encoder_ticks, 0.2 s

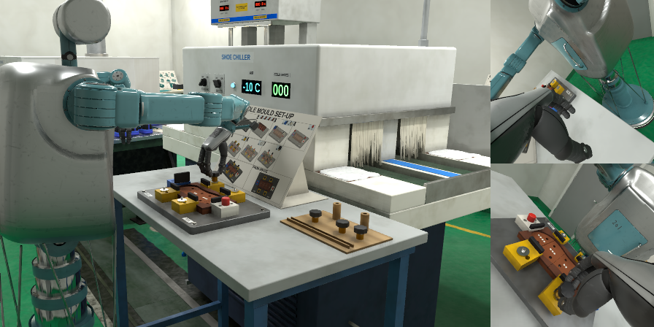R joints 93 -5 -91 40 111 -115 -139, 480 -38 85, -1 1 -100, -99 -14 0, 27, tips 15 25 124, 24 67 125, 6 67 125. L joints 88 90 -76 122 127 -80 -71, 315 321 153, 0 0 -100, 18 98 0, 64, tips 15 -7 124, 21 -87 126, 4 -86 125. Torso joints 291. Base. Camera -230 -1279 442, 54 81 -23, 83 -55 1
3104,1994,1012,2507,3313,744,471,27,15,25,124,24,67,125,6,67,125,3051,3075,1179,3433,3490,1138,1244,64,15,-7,124,21,-87,126,4,-86,125,291,0,0,2048

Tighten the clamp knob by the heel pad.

3100,2010,1025,2522,3320,761,522,11,15,29,123,24,66,124,6,65,125,3050,3074,1178,3433,3490,1139,1244,65,15,-7,124,21,-87,126,4,-86,125,291,0,0,2048
